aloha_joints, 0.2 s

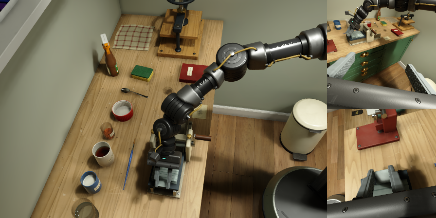R joints 80 35 -99 45 -37 25 -114, 762 -342 88, 46 46 -76, 71 -71 0, 30. L joints 65 47 -49 128 -51 9 -96, 446 73 331, 8 -92 -39, -100 -7 -4, 110. Torso joints 846. Camera 924 23 1068, -28 -52 -81, -83 55 -7
[1.139, 0.828, -0.853, 2.241, -0.885, 0.165, -1.676, 1.00, 1.401, 0.603, -1.730, 0.779, -0.654, 0.432, -1.988, 0.27, 0.846]

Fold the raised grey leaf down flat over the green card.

[1.138, 0.829, -0.852, 2.243, -0.885, 0.165, -1.675, 1.00, 1.390, 0.594, -1.734, 0.762, -0.647, 0.439, -1.991, 0.25, 0.846]
